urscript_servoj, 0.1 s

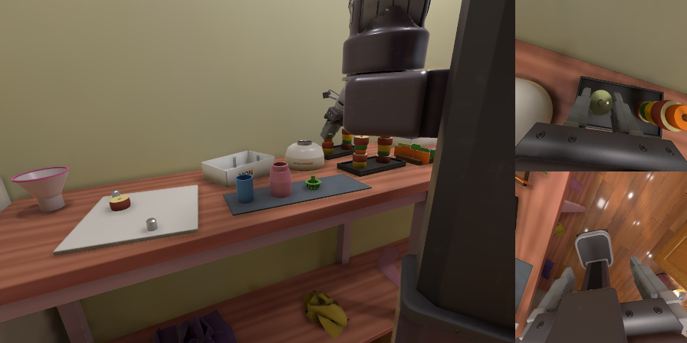R joints -14 -2 30 120 0 33 14, 326 -125 1107, 0 0 -100, 0 -100 0, 94. L joints 14 54 21 76 -83 23 -58, 564 404 952, 29 47 -83, 86 -52 1, 35. Torso joints 835. Base. Camera -460 147 1141, 82 48 -31, 49 -87 -5
servoj([-0.2369, -0.0348, 0.5215, 2.0883, -0.0017, 0.5676, 0.2382]) # right
rq_move(0) # right
servoj([0.2437, 0.9456, 0.3636, 1.3310, -1.4441, 0.4031, -1.0144]) # left
rq_move(159) # left
set_torso([0.835])
set_base([0.000, 0.000, 0.0000])

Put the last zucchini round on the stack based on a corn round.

servoj([-0.2370, -0.0359, 0.5209, 2.0889, -0.0017, 0.5687, 0.2383]) # right
servoj([0.2427, 0.9492, 0.3678, 1.3261, -1.4493, 0.4024, -1.0073]) # left
rq_move(91) # left
set_base([0.000, 0.000, -0.0003])
